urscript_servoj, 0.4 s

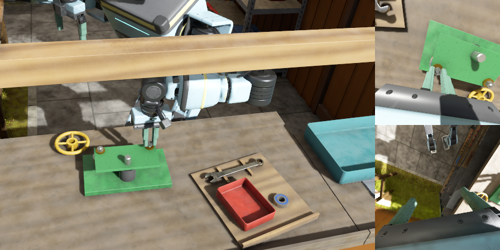R joints 124 28 -59 120 -65 115 -80, 347 -112 1124, 0 0 -100, 0 100 0, 110. L joints 131 69 -99 116 -84 91 102, 441 352 970, 1 0 -100, 83 -56 1, 16. Torso joints 404. Base. Camera 1189 995 1848, -64 -44 -63, -62 78 10
servoj([2.1600, 0.4858, -1.0288, 2.0952, -1.1417, 2.0147, -1.4033]) # right
rq_move(0) # right
servoj([2.2804, 1.2103, -1.7223, 2.0222, -1.4659, 1.5958, 1.7808]) # left
rq_move(217) # left
set_torso([0.404])
set_base([0.000, 0.000, 0.0000])

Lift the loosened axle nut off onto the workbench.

servoj([2.1732, 0.4873, -1.0325, 2.0920, -1.1350, 2.0117, -1.4047]) # right
servoj([2.3095, 1.2083, -1.7372, 2.0227, -1.4560, 1.6016, 2.5012]) # left
rq_move(254) # left
set_torso([0.402])
set_base([0.000, 0.000, 0.0002])
